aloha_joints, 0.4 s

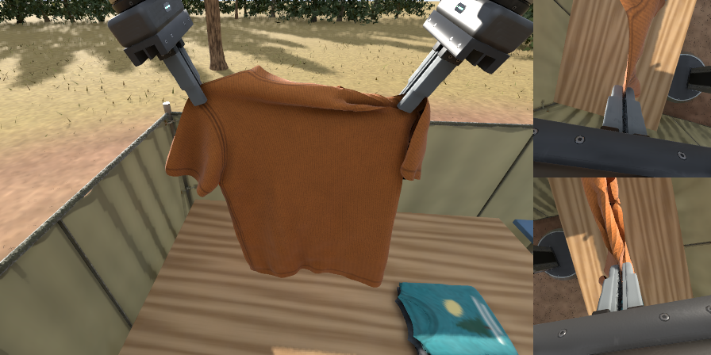R joints 153 34 -116 100 -67 49 -99, 480 -205 1412, 21 32 -92, 98 -14 17, 4. L joints 145 20 -110 87 -64 51 -105, 512 92 1412, 13 -36 -93, -98 7 -17, 2. Torso joints 818. Base. Head -1 36. Camera 138 -2 1530, 81 -1 -59, -2 -100 0
[2.535, 0.348, -1.924, 1.519, -1.115, 0.894, -1.836, 0.02, 2.677, 0.595, -2.021, 1.737, -1.170, 0.855, -1.734, 0.03, 0.818, 0.000, 0.000, 0.000, -0.019, 0.627]

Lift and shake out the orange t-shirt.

[2.535, 0.348, -1.925, 1.519, -1.116, 0.895, -1.838, 0.00, 2.678, 0.594, -2.022, 1.736, -1.171, 0.855, -1.735, 0.05, 0.818, 0.000, 0.000, 0.000, -0.018, 0.629]
